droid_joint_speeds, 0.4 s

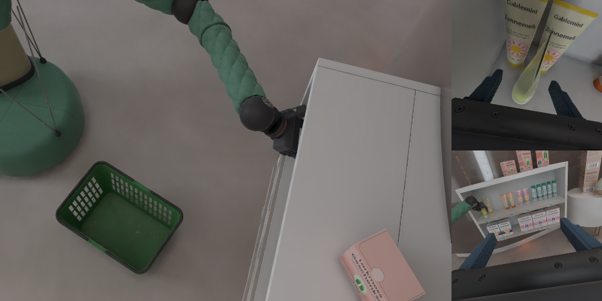R joints 46 67 -37 138 41 -35 -137, 674 -200 1098, 78 62 -11, 62 -78 2, 110. L joints 57 48 -37 76 15 -81 -121, 993 681 927, 51 61 -61, 76 -64 0, 81. Torso joints 551. Camera 1340 109 2193, -32 26 -91, 51 86 6

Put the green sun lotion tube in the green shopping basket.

[0.00, 0.00, 0.00, 0.00, 0.00, 0.00, 0.00, 0.00, 0.00, 0.00, 0.00, -0.02, 0.00, 0.01, -0.01, 0.63, 0.000]
